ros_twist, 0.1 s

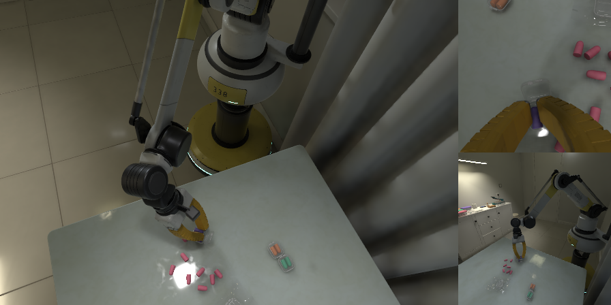R 655 132 29, -2 50 -87, 100 4 0, 7. Camera 854 215 852, -48 -11 -87, -37 92 9

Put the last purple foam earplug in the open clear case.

twist: {linear: {x: 0.006, y: 0.001, z: -0.011}, angular: {x: 0.00, y: 0.00, z: 0.00}}
gripper: {position: 0.017}
